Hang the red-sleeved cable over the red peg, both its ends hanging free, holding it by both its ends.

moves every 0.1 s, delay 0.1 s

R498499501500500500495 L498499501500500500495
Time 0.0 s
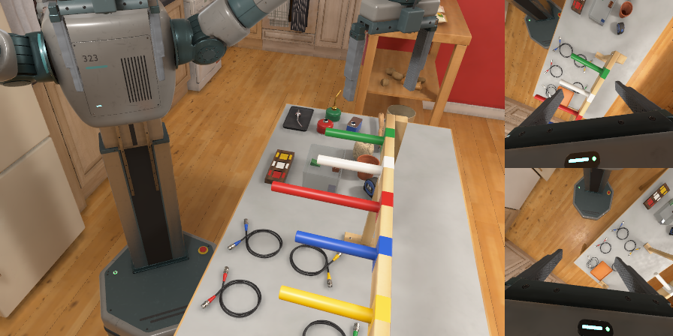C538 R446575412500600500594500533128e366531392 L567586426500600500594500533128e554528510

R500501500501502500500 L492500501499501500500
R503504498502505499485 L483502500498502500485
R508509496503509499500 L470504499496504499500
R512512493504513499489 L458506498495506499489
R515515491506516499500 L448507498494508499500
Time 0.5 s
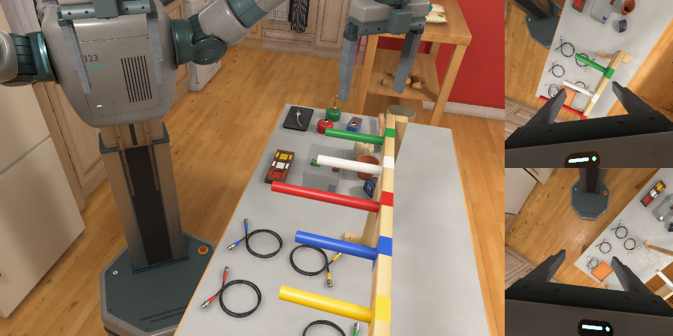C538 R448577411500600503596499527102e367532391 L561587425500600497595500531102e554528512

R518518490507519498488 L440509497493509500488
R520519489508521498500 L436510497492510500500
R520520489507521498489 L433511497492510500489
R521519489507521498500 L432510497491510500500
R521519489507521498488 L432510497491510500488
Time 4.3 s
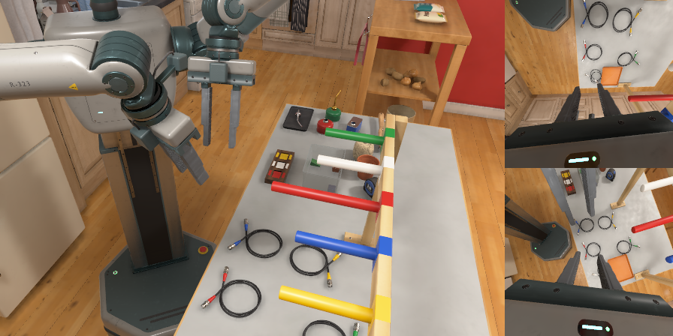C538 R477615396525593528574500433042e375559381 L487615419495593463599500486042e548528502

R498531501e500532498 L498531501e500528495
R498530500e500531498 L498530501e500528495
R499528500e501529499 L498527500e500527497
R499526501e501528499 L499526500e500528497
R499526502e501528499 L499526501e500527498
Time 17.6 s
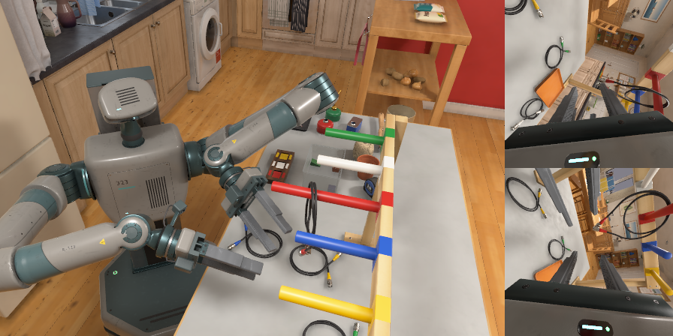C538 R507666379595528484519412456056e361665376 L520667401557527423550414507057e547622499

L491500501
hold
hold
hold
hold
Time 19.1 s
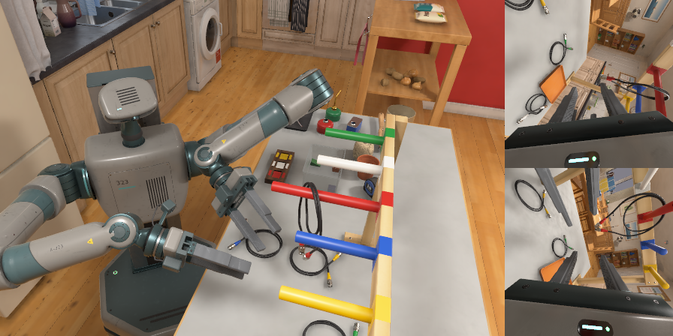C538 R502666379595528484519412456056e357665375 L515667401557527423550414507057e544619495

hold
hold
hold
hold
hold
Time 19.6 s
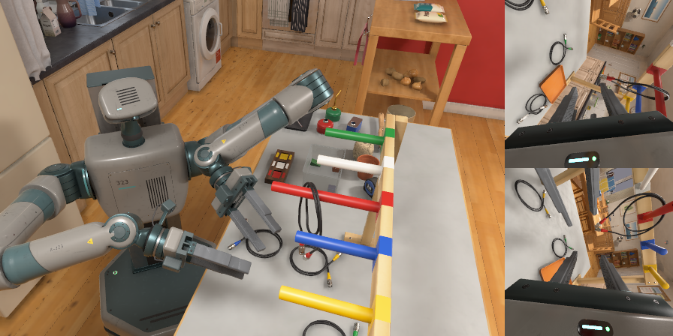C538 R502666379595528484519412456056e357665375 L515667401557527423550414507057e544619495

hold
hold
hold
hold
hold
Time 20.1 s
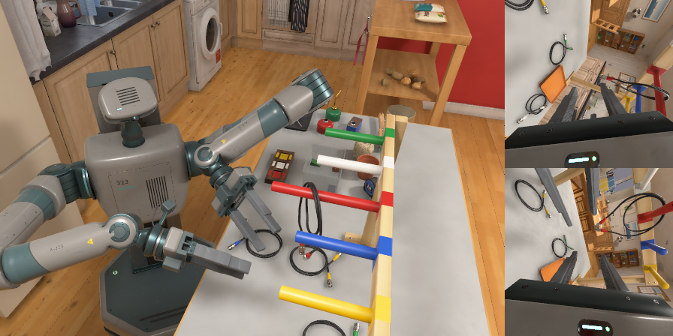C538 R502666379595528484519412456056e357665375 L515667401557527423550414507057e544619495

done
